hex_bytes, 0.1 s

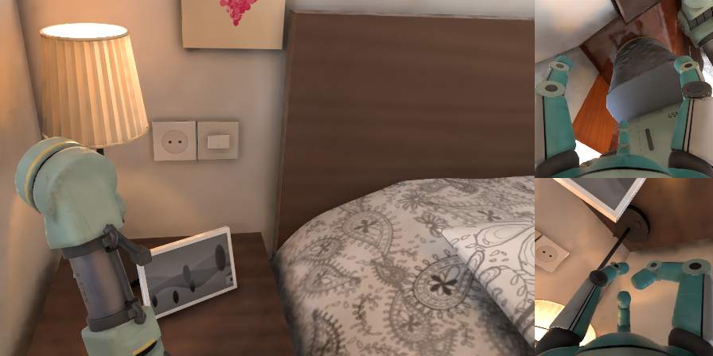R -230 403 583, -17 72 68, -89 19 -42, 10, tips 0 0 147, 17 10 108, -17 10 108. L -350 200 283, 0 100 0, 98 0 17, 142, tips 0 82 147, 71 -41 147, -71 -41 147. Camera 563, 2 46 89, 100 -5 0

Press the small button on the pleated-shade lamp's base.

800800800800800800B3E8006DC8288BA86D8D874C86D8D7800800800800800800000800800800800800800800800800
